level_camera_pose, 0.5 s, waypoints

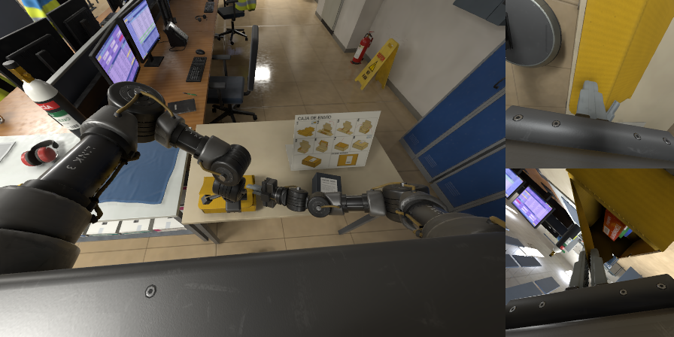R -13 668 329, -85 34 40, 7 82 -57, 6. L -65 628 253, 0 98 18, -5 -18 98, 0. Base. Head -4 57. Camera 812, 0 84 54, 100 0 0
R497667332415534540507582443006 L484657313500598518495482598000 B500500500 E500500

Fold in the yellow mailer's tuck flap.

R497666333414533540505582443005 L483670320498594534496466594003
